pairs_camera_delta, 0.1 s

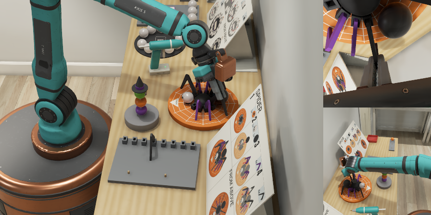R 199 -40 1794, 39 89 22, 75 -45 49, 5. Camera 2042, -3 -76 -65

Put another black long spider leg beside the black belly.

position x=+0 y=+6 z=+4 grip=-5
